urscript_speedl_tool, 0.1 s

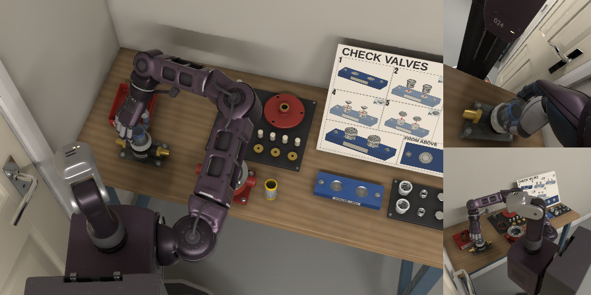R -272 1325 833, 0 100 0, -62 0 -78, 39, tips 13 15 104, 17 67 105, 3 67 105, -11 61 102, -23 62 92. Base. Camera 1425, -4 86 51, 100 4 0

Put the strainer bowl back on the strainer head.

speedl(in_tool([0.000, 0.000, 0.000, -0.01, 0.02, 1.27]), a=5)
rq_move(179)
set_thumb([0.004, 0.010, -0.005])
set_index([0.000, 0.000, 0.000])
set_middle([0.000, 0.000, 0.000])
set_ring([0.000, 0.000, 0.000])
set_little([0.000, 0.000, 0.000])
set_base([0.000, 0.000, 0.00])
